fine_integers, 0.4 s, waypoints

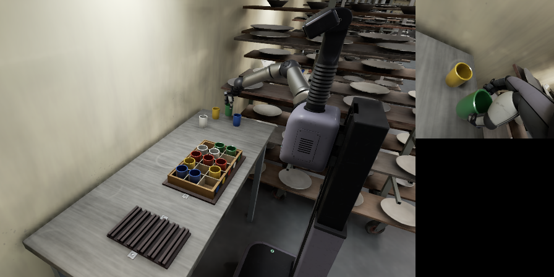R 547 -489 98, 0 0 -100, 71 -71 0, 41, tips 13 12 104, 20 65 105, 5 66 105, -8 34 48. Base. Camera 37 860 696, 37 -78 -50, -89 -45 4
54712,-48936,9788,29004,12032,-36,4139,1293,1182,10440,1991,6548,10518,528,6614,10518,-809,3446,4826,0,0,0

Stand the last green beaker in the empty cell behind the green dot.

53877,-43335,15005,29005,12037,-54,2632,1298,2441,10268,1940,5974,10457,529,5937,10336,-807,3471,4808,-1,7,0
